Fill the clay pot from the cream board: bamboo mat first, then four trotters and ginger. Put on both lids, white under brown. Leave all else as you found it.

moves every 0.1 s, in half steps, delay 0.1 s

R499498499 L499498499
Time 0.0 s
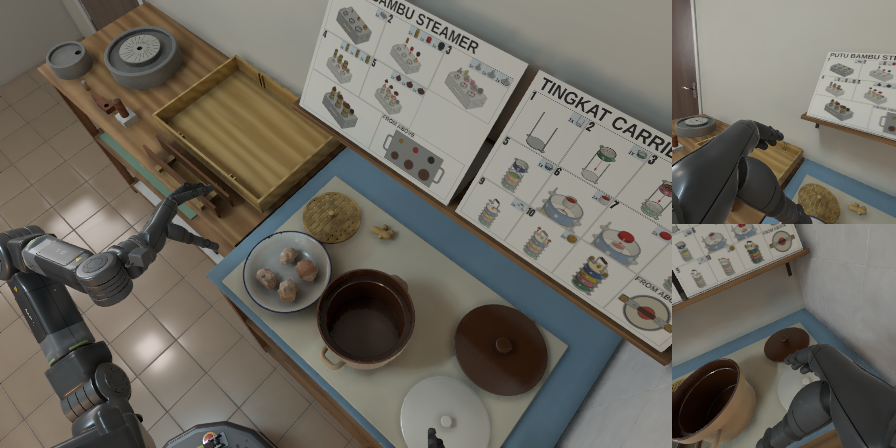C561 R526724266476561576597509524096t515488623i521606624m504606625r487607622l472604602e510762185 L436695366572561533515533407096t515512623i521394624m504394625r487393622l472396602e336705353

B502505506
B506517521
B510531538
B512539549
B512539549
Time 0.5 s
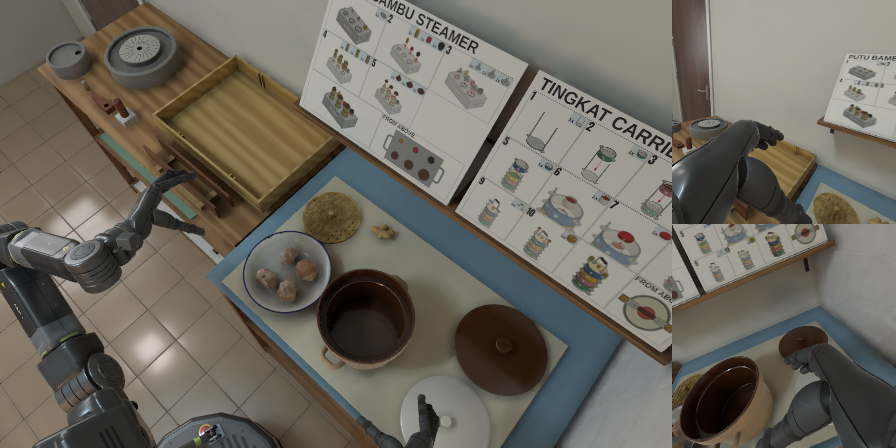C561 R522724285470560574595509531096t515488623i521606624m504606625r487607622l472604602e511762199 L424694377569561539522534408096t515512623i521394624m504394625r487393622l472396602e328705356

B510531538
L501492486 B505516519
hold
hold
hold
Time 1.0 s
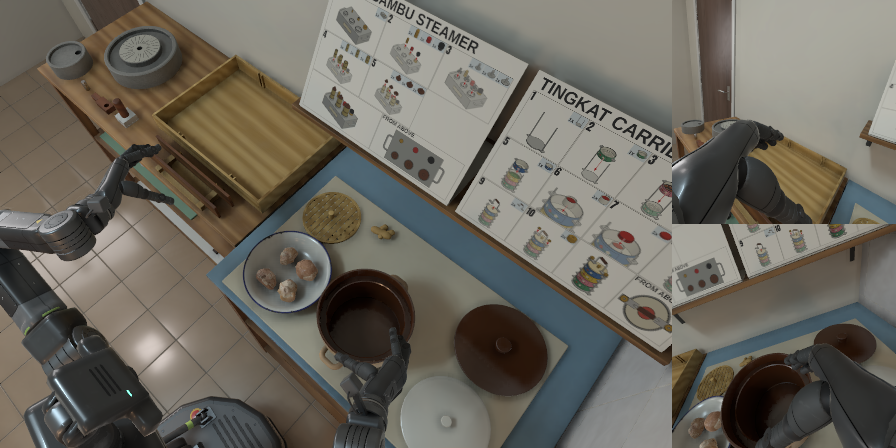C561 R513724308463561571591509540096t515488623i521606624m504606625r487607622l472604602e511762225 L407694391566560545530534411096t515512623i521394624m504394625r487393622l472396602e311704361

hold
hold
hold
hold
hold
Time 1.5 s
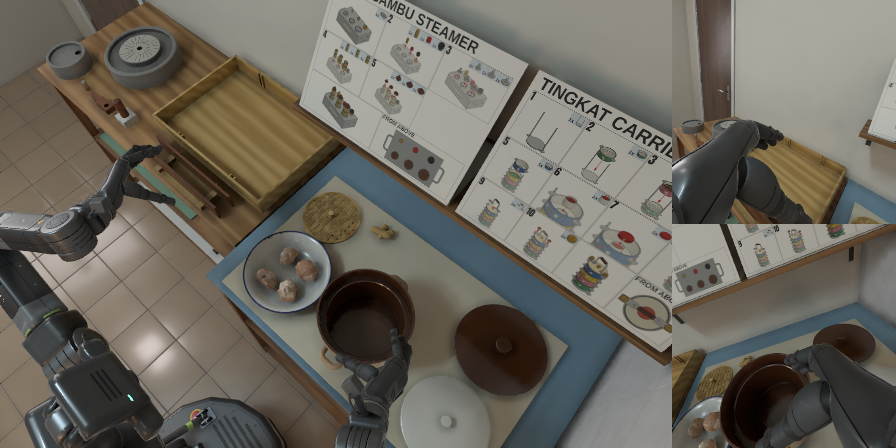C561 R513724309463561570591509540096t515488623i521606624m504606625r487607622l472604602e511762226 L407695392566561545530533411096t515512623i521394624m504394625r487393622l472396602e312705362

hold
hold
R499494499 L497494497
R497482497e497486497 L496484496e495484494
R495468494501500499500e490470492 L495468494501500499500e489464488
R495452494e486454488 L493454493e487442482
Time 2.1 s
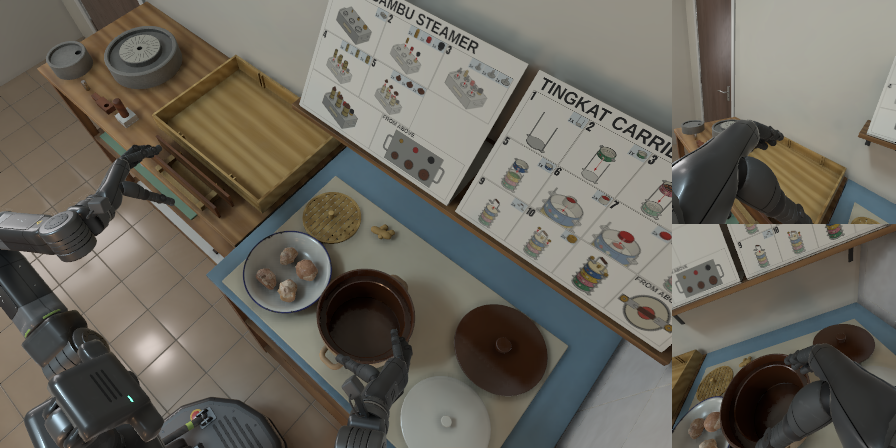C561 R513723308463561570591509540096t515488623i521606624m504606625r487607622l472604602e511760226 L407694392566561545530533411096t515512623i521394624m504394625r487393622l472396602e311704361

R497446494e485446489 L495446494e487432479
R499440496e486442494 L499442496e488426478
R500446497e486446494 L501444499e491428481
R500454500e486452494 L501454499e492438485
R500460500e485458492 L500460500e492444488
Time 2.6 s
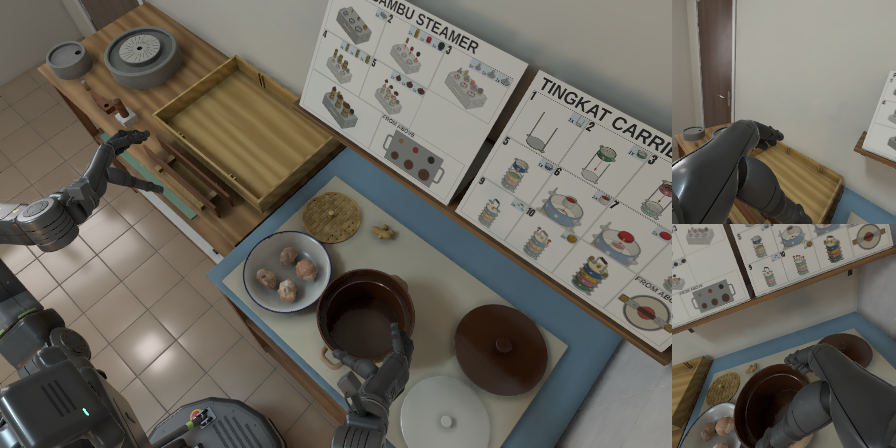C561 R512709307464561571591508540096t515488623i521606624m504606625r487607622l472604602e508746223 L406680391566560545530534411096t515512623i521394624m504394625r487393622l472396602e308687356

R500458500e486456494 L499458499e492442488
R501458499e486454491 L500456497e493442490
R501456499e488454492 L501454499e495440488
R501460499e486458494 L501458499e496444490
R501460499e488458495 L501458499e496444493
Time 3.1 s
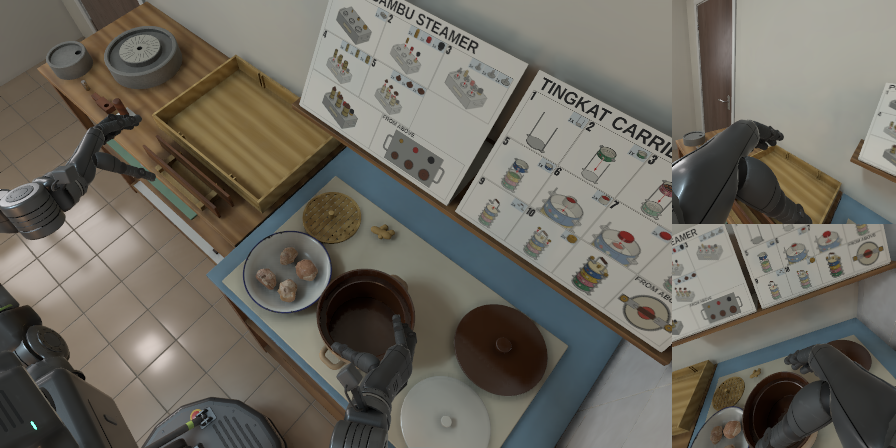C561 R513698308464561571591509540096t515488623i521606624m504606625r487607622l472604602e504734222 L406669391566560545530534411096t515512623i521394624m504394625r487393622l472396602e307671353

R501458499e489454497 L503456500e499444493
R503462500e489458497 L503462500e500446494
R503474500e486466494 L503472500e499452499
R503488500499500501500 L503486500499500501500
hold
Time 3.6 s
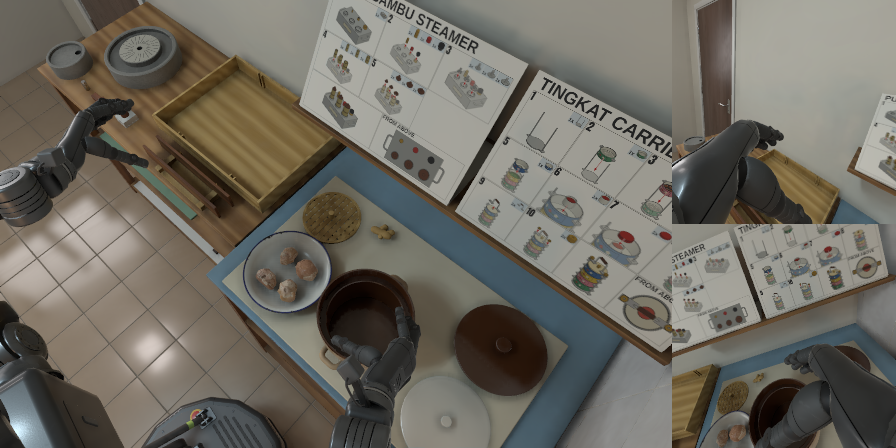C561 R513689308464561571591509540096t515488623i521606624m504606625r487607622l472604602e501724221 L407660391566560545530534411096t515512623i521394624m504394625r487393622l472396602e306657351

hold
hold
hold
hold
B502500500
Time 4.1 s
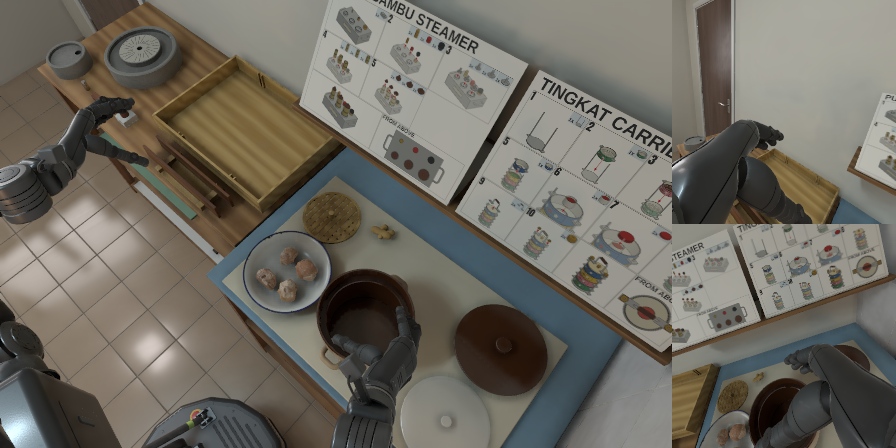C561 R513689308463561570591509540096t515488623i521606624m504606625r487607622l472604602e501723220 L407660391566561545530533411096t515512623i521394624m504394625r487393622l472396602e306656352

B511502500
L503498500 B525504500
B539506500
B547507500
B548507500
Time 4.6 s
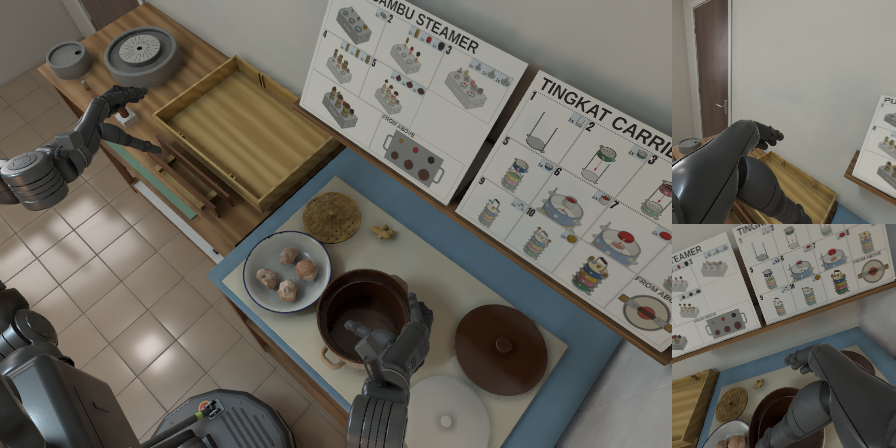C561 R521689316464561571591509539096t515488623i521606624m504606625r487607622l472604602e507723228 L415659400566561545530533411096t515512623i521394624m504394625r487393622l472396602e313656359

B542506500
B529505500
B514502500
hold
hold
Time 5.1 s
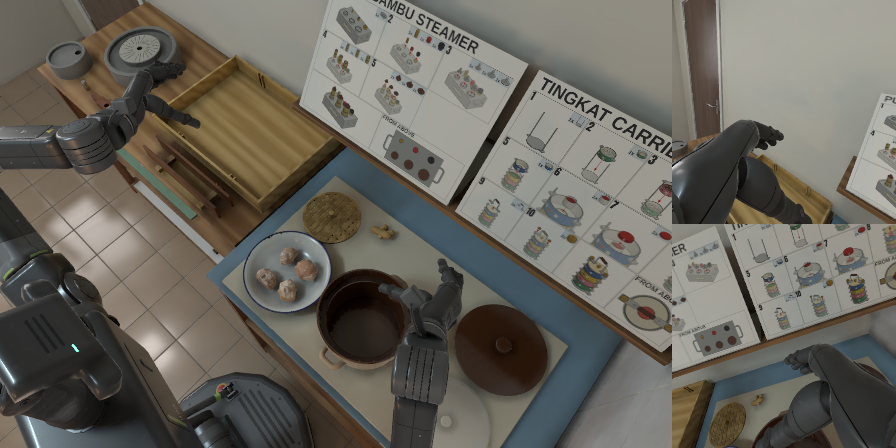C561 R533689330463561570591510540096t515488623i521606624m504606625r487607622l472604602e520723241 L427660413566561544530533410096t515512623i521394624m504394625r487393622l472396602e325657373

hold
hold
hold
hold
hold
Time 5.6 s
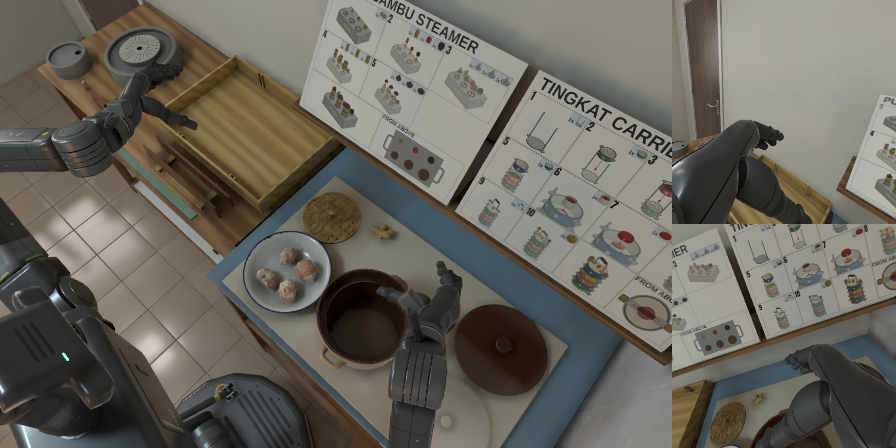C561 R533689329463561570591509540096t515488623i521606624m504606625r487607622l472604602e520723241 L426660413566561545530533411096t515512623i521394624m504394625r487393622l472396602e325656372

hold
hold
hold
hold
Li501500500r500505501
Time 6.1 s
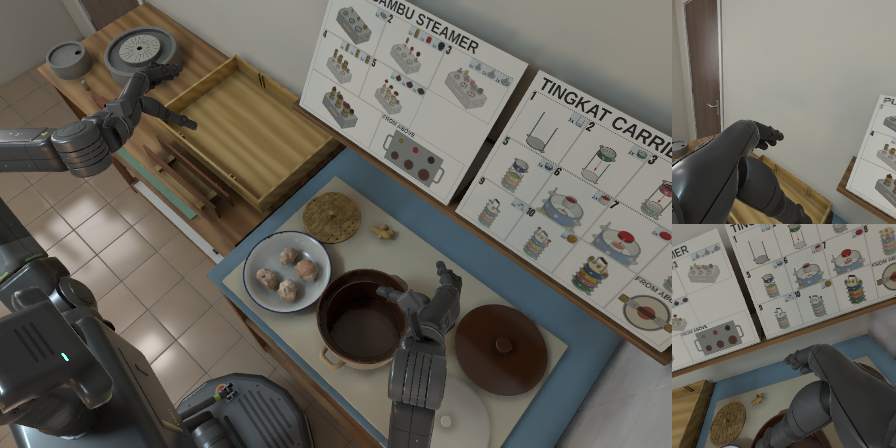C561 R532689329463561570591509540096t515488623i521606624m504606625r487607622l472604602e520723241 L426660412566561545530533411096t515512623i521394624m504394625r487393622l472396602e325656372

Lm501500500r500528499l501515506
Li502500500m502500500r501560478l505546502
Lr502557452l507562477
Lr505531448l506545453
Ll503516461
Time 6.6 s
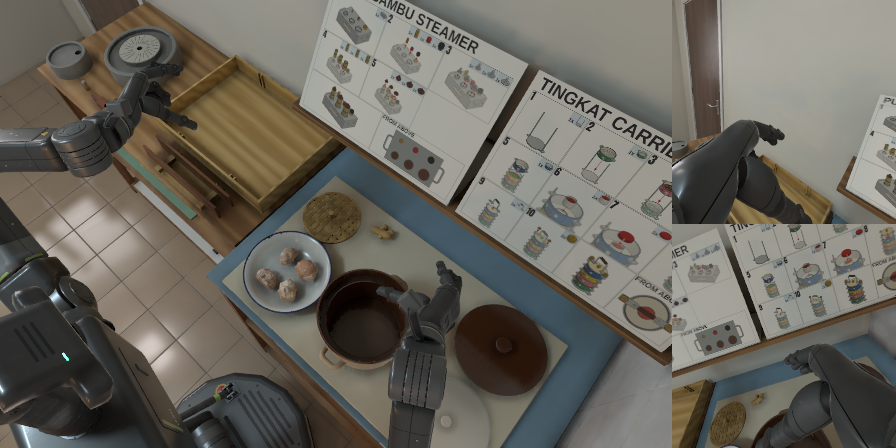C561 R532689329463561570591509540096t515488623i521606624m504606625r487607622l472604602e520723241 L426660412566561545530533411096t515512623i523395624m506394625r490459586l477455592e325656372

Ll500500480
Ll501500496
L501500499t500496501i500507501m500504500l501500497
L506506497503506500500t500490501i500513501m500510500
L510516499507512502500t500489501i501514501m500512500
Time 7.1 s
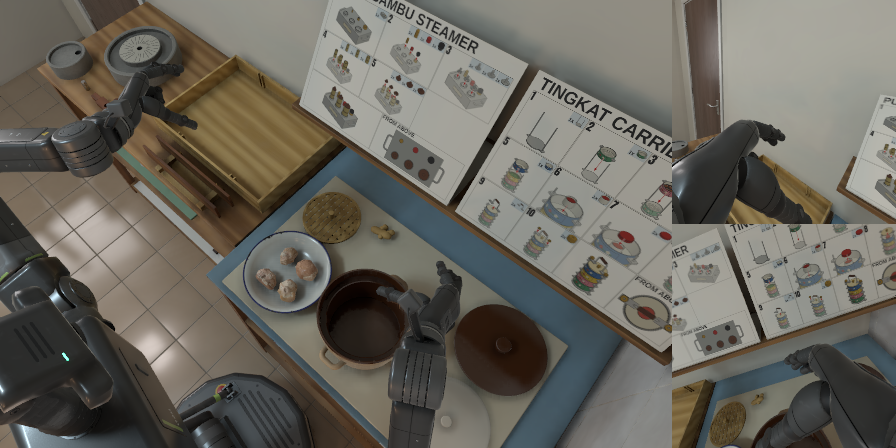C561 R532689329463561570591509540096t515488623i521606624m504606625r487607622l472604602e520723241 L426660412566561545530533411096t515510624i523400625m506396625r490460566l479461561e325656372

L517530501510518502500t500487500i501511500m500512500
L525544501514524504500t500488500i500511500m500512500
L531552502517530504500t500488500i500511500m500512500
L535560503518534505500t500487500i500511500m500512500
L537562502517536507500t500489500i500512500m500512500
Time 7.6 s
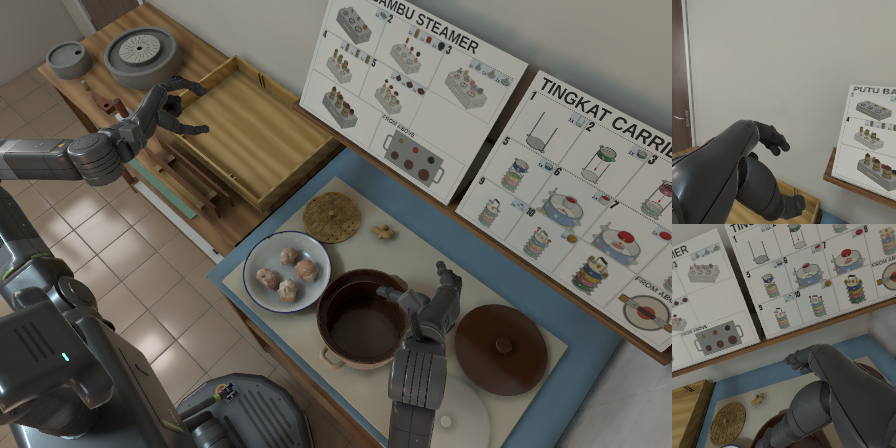C561 R532689329463561570591509540096t515488623i521606624m504606625r487607622l472604602e520723241 L433670413572558537510544411057t515490624i524420626m506417625r490460566l479461560e324669379

L540564502517536507500t500490500i500506500m500512500
L543566499517536507500t500492500i500505500m500505500
L547570501518536508500t500498500m500504500
L545570502517534509500m500501500
L545572502515534514500t500495499i499504499m500505499r500500499l500500499e503528497
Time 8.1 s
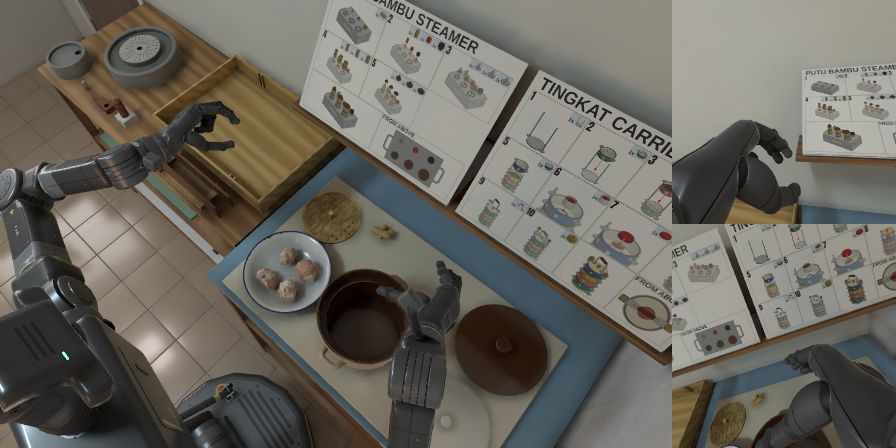C561 R532689329463561570591509540096t515488623i521606624m504606625r487607622l472604602e520723241 L444688413578559521479556420034t515478624i524430626m506429625r490460566l479461560e328704387

L550576501513534515500t500499500i500501500m500501500r499500500e503494503
L551578503513534518500t500496499i500502499m500502499e514502509
L554580503512532519500t500501500i500498500m500498500e533526516
L556582503512530522500
L558586502511528525500
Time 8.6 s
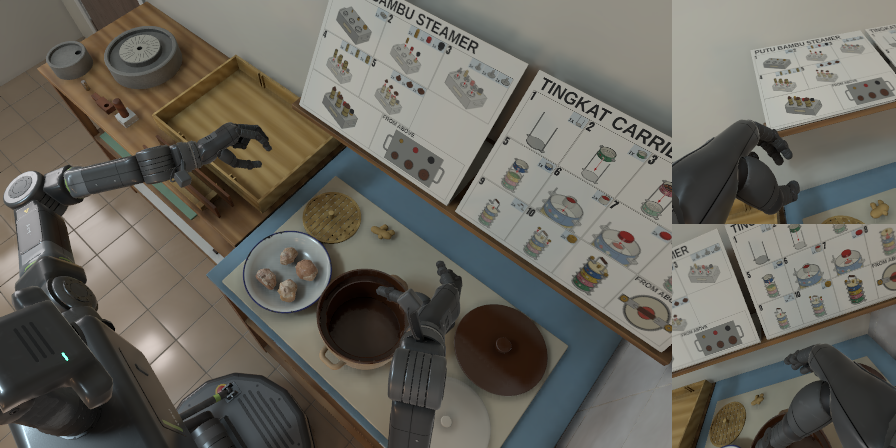C561 R532689329463561570591509540096t515488623i521606624m504606625r487607622l472604602e520723241 L456709414572569506448559438029t515475624i523431625m506431625r490460566l479461559e332709388

L558586502509526527500
L559588500508524530500
L559584500508522533500
L559584500508518536500
L559584500507516537500
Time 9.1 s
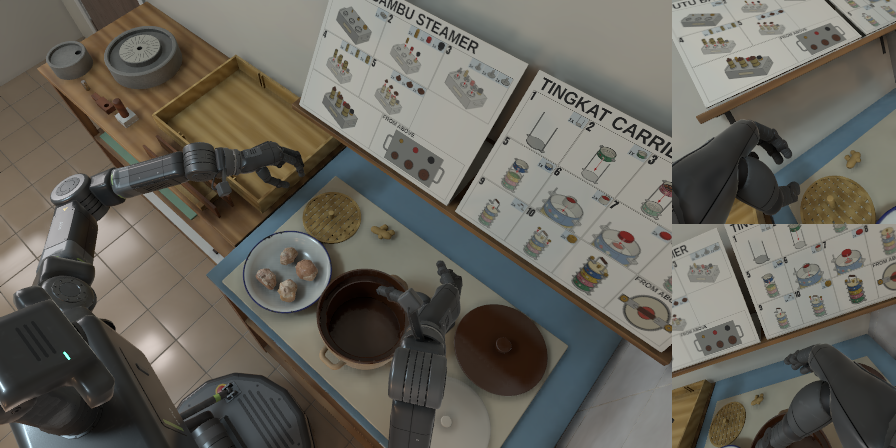C561 R532689329463561570591509539096t515488623i521606624m504606625r487607622l472604602e520723241 L471733414552586498423546456031t515476624i523430625m506430625r490460566l479461559e349720393

L558582499505512538500
L555578499505510538500
L552576498505506538500
L550572498504504537500
L547562498504504534500
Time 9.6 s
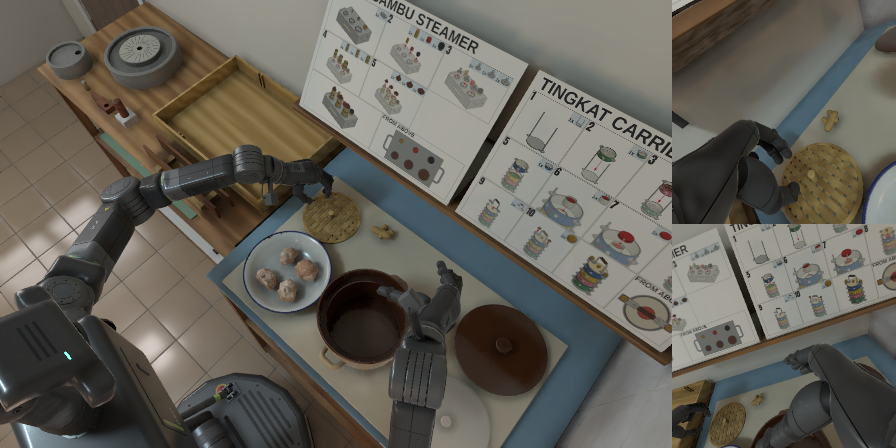C561 R533689329463561570591509539096t515488623i521606624m504606625r487607622l472604602e520723241 L485755414519598498408517466031t515476624i523430625m506430625r490460566l479461559e374726395

L538550498504502529500
L526534498505500520500
L513518499502500511500
hold
L499500499
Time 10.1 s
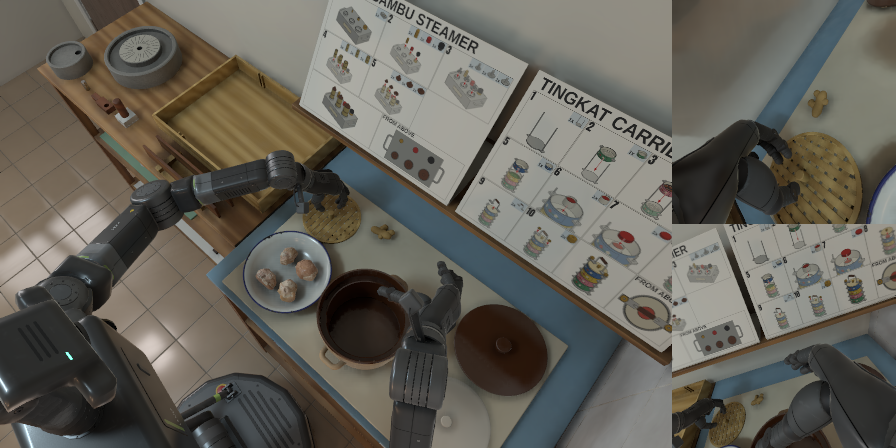C561 R533689329463561570591509540096t515488623i521606624m504606625r487607622l472604602e520723241 L492766415500600500405500467031t515476624i523430625m506430625r490460566l479461559e392726392

hold
hold
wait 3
L497496500
hold
hold
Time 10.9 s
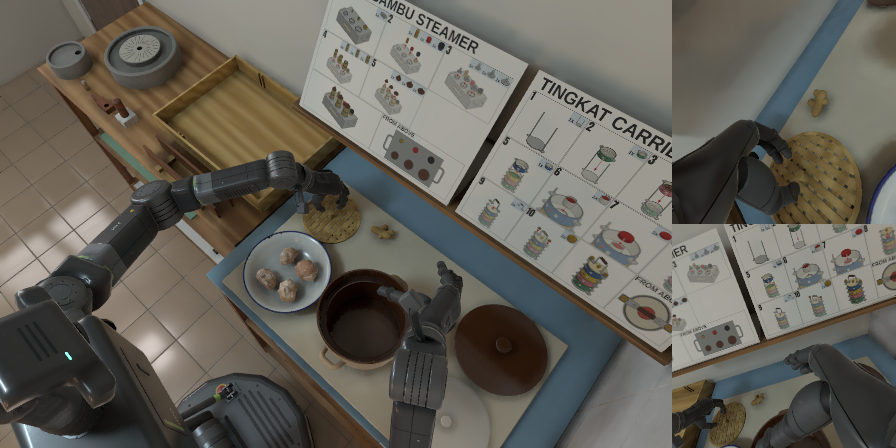C561 R533689329463561570591509540096t515488623i521606624m504606625r487607622l472604602e520723241 L491766415500600500405500467031t515476624i523430625m506430625r490460566l479461559e392726392

hold
L500508497
L500520497t500498500i500502500m500502500
L499534496t500496500i500504500m500504500
L500538497i500504500
L500534497t500497500i500504500m500504500
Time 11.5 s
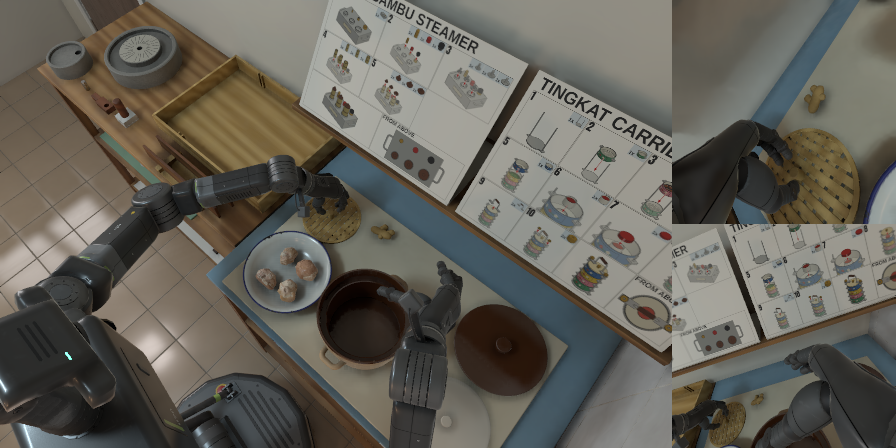C561 R533689329463561570591509540096t515488623i521606624m504606625r487607622l472604602e520723241 L492771414500600500405500467026t515474624i523433625m506433625r490460566l479461559e392728392

L499524499t500497500i500504500m500504500
L499510499i500504500m500504500
Lt500497500
Lt500501500i500499500m500499500
Lt500496499i500502499m500501499r500500499
Lt500499500i500502500m501502500r501500500
Lt500497501i500503501m501504501
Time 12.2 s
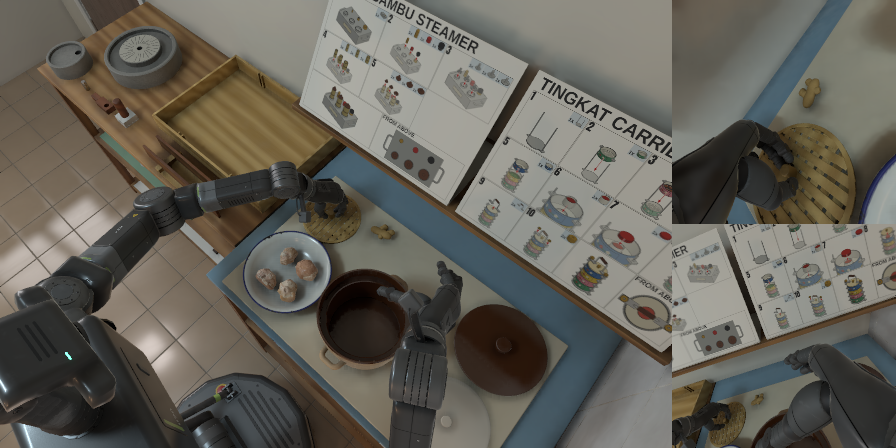C561 R533689329463561570591509540096t515488623i521606624m504606625r487607622l472604602e520723241 L492775414500600500405500467017t515470624i523438625m506437625r490460566l479461559e392730391

Lt499498501i500503501m500503501
Lt500496500i500505500m500505500
Lt500495500i500506500m500501500
Lt500499500i500506500
Lt500496499i500502499m500503499
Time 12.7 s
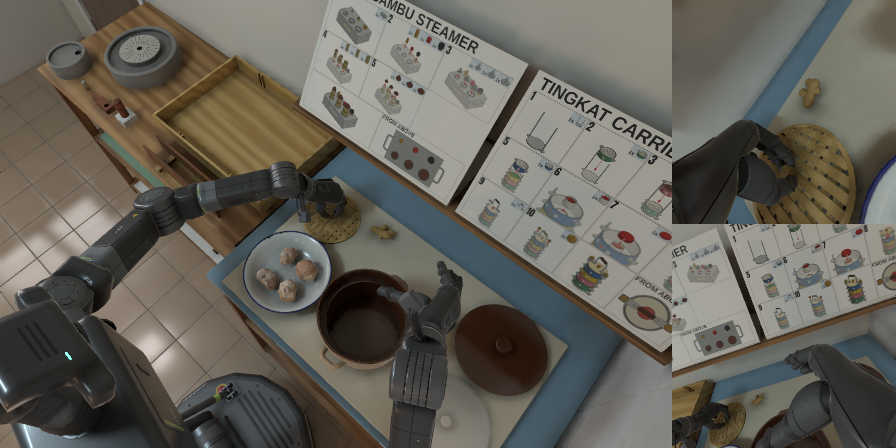C561 R533689329463561570591509540096t515488623i521606624m504606625r487607622l472604602e520723241 L492775414500600500405500467010t515467625i524443626m507441626r491460566l479461559e392730391

Lt501491497i499503498m499506498r499500498l500500499
Lt501490497r499500497l501500497
Lt501490497i499504498m500506498
Li499505498r500500497l501499497
Lr500500497
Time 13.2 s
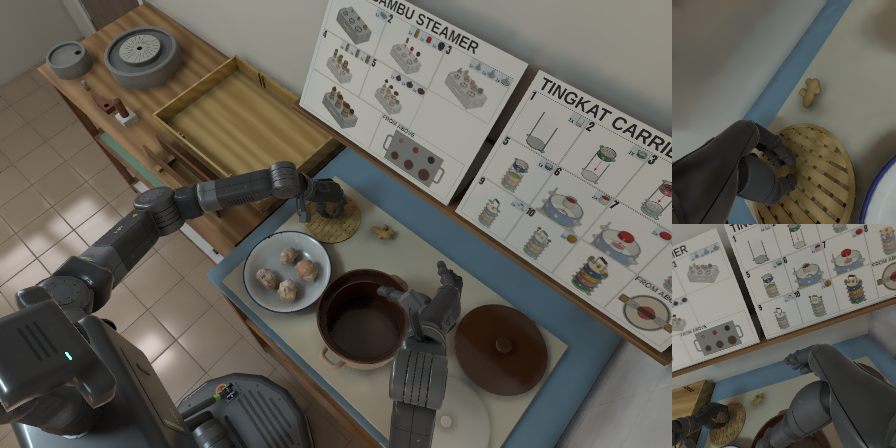C561 R533689329463561570591509540096t515488623i521606624m504606625r487607622l472604602e520723241 L492775414500600500405500467008t515466624i524444626m506442626r490460563l479461557e392730391

Lt500490497l500500498
Lm499506497r500499497l500500498
Lt500489497l500500498
L499490499r500499497l500499498
L499478499l500499498
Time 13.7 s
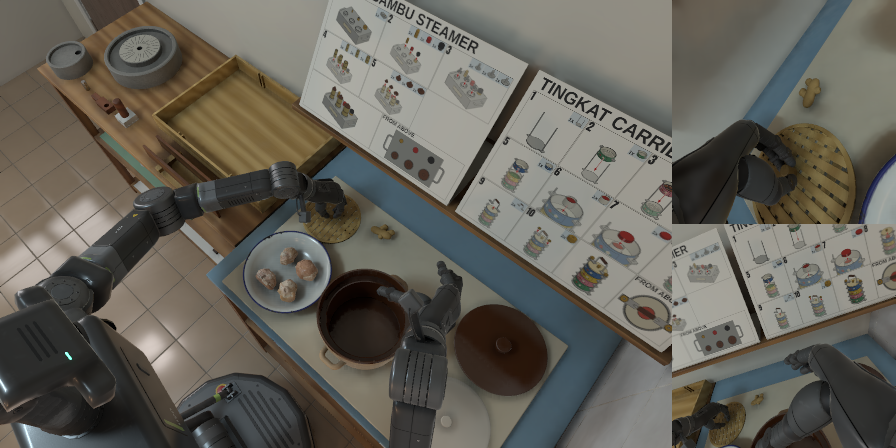C561 R533689329463561570591509540096t515488623i521606624m504606625r487607622l472604602e520723241 L492775414500600500405500467008t515466625i524444625m506442626r490459559l479460553e392730391

L506456497m500507497r500499498
L515432492t501488496i499505498l500499499e518468508
L526412482r500499499e529460509
L534400466501502501500
L537402448r500499499
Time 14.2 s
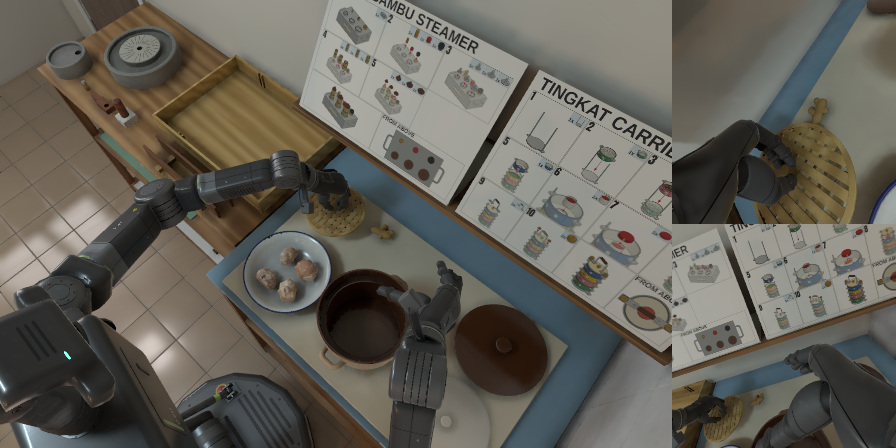C561 R533689329463561570591509540096t515488623i521606624m504606625r487607622l472604602e520723241 L495761412500600500405500467007t515466624i524444625m506442626r490458556l478459551e395725392

L533404432500502500500i498506498
L527414422500502500500t501487496
L523420412
L520428406
L519438399500502500500
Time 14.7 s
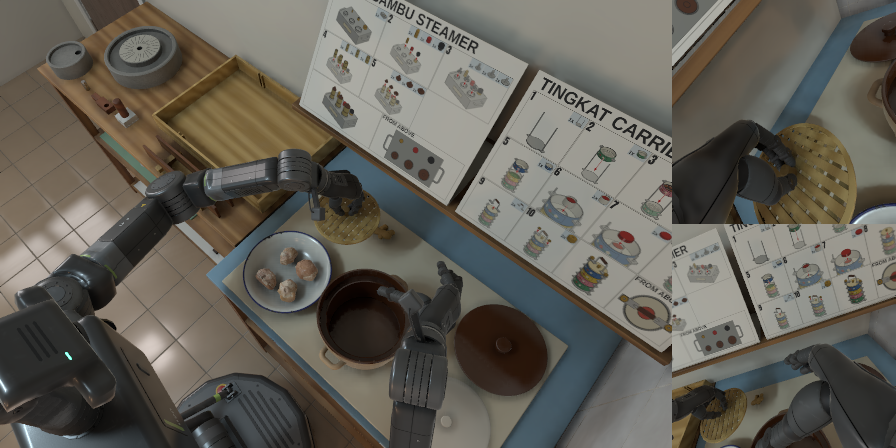C561 R533689329463561570591509540096t515488623i521606624m504606625r487607622l472604602e520723241 L503738393500600500405500469007t515465624i524444625m506442626r490457556l478459551e405717391

L518450392e545476484
L519460386500502500500
L517472385500502500500
L516484383
L515492382500502500500
